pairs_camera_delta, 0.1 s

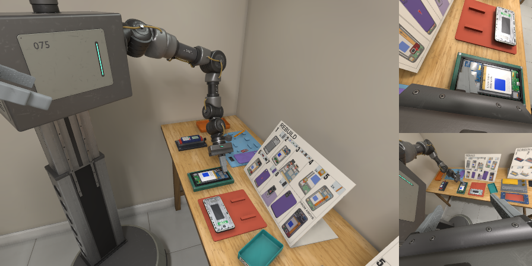R -276 -72 368, 59 22 78, 67 41 -62, 110. L 118 171 1048, 19 97 -17, -95 14 -27, 0. Base. Camera 719, 2 -86 -51

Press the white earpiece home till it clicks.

R: position x=+0 y=+0 z=+0 | L: position x=+3 y=-22 z=-9 rotation rx=+0.0 ry=-1.5 rz=-0.9 grip=+23 | base forward=+0 left=+0 turn_left=+0.0
